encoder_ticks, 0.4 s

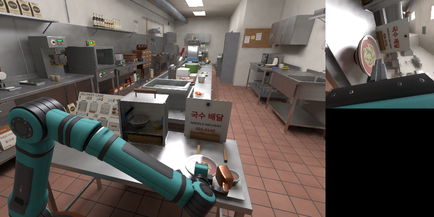R joints 97 17 101 80 79 -27, 179 -765 133, 95 -20 -25, 24 -6 97, 0. Base. Camera -412 -630 634, 93 5 -36, 6 -100 1
3156,2244,3202,2953,2948,1745,0,0,0,2048

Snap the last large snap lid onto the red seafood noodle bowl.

3087,2242,3173,2845,2836,1822,0,0,0,2048
